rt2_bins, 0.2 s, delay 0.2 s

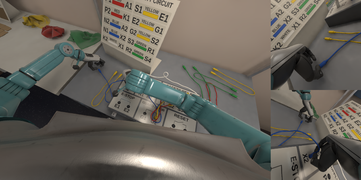R 379 86 903, 3 2 -100, 91 41 4, 0, tips 17 36 106, 20 55 107, 6 44 64. L 514 329 839, 0 0 -100, -68 73 0, 10, tips 18 -29 107, 18 -65 108, 6 -43 74. Base. Camera 126 9 1354, 44 6 -90, 14 -99 0

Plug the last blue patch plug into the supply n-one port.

0 128 128 145 128 128 128 167 128 127 128 127 129 128 128 129 129 127 128 123 128 128 128 229 128 128 128 128 128 128 128 128 128 128 128 128
